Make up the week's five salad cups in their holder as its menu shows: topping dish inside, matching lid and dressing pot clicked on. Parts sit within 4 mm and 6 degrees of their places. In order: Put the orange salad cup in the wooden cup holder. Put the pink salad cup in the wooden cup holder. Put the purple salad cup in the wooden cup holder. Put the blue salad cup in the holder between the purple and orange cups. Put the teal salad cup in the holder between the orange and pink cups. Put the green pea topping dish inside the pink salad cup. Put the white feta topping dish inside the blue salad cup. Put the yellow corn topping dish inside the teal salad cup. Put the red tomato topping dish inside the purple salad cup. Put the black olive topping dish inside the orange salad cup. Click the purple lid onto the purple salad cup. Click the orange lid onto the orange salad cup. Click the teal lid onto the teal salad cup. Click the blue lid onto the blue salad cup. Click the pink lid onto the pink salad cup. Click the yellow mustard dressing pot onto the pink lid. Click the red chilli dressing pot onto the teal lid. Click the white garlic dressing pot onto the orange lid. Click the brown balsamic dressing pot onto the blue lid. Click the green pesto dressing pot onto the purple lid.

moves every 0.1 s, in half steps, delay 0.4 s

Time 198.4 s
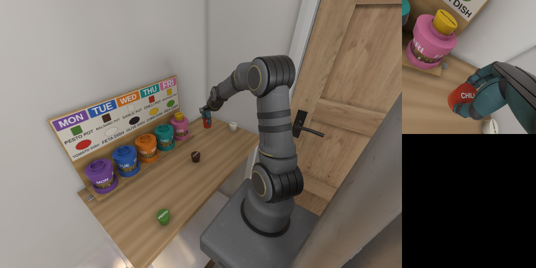C534 R502617446500600500466500594034t513516604i518563605m503564605e537533358

R376466475t503533488i499477493m501487496
R376472475t504537486i499475492m501485496
R392488478t504538484i498474491m501485495
R417510484
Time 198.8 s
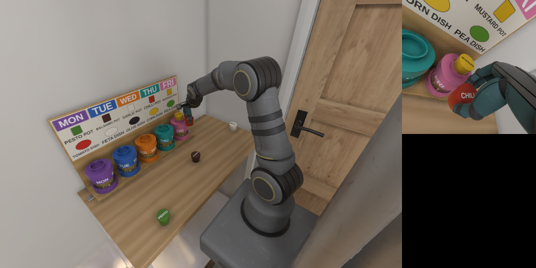C534 R480610442500600500466500594034t513516604i518562605m503564605e528534356

R451520490
hold
R494504499t503535486i500476492m500486496
Rt502528491i500481495m500489497
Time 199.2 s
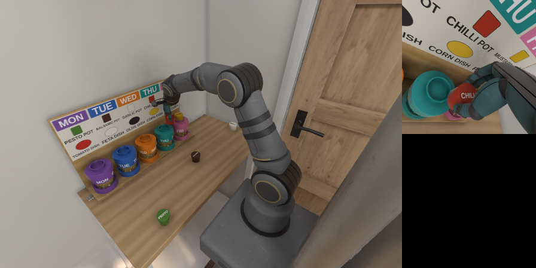C534 R458605437500600500466500594034t513516604i519562605m503564605e519538356

Rt502527492
hold
R501506502
R501520502
